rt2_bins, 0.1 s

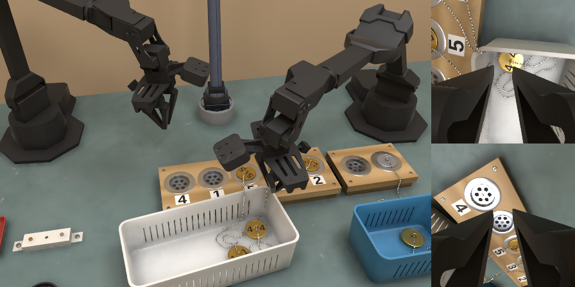R 248 -124 171, 3 13 -99, -94 33 2, 16. L 407 71 129, -10 -3 -99, 96 25 -11, 16. Camera 912 -71 667, -76 6 -64, 8 100 0

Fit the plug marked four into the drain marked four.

0 128 110 130 125 129 128 192 131 122 116 126 130 118 193
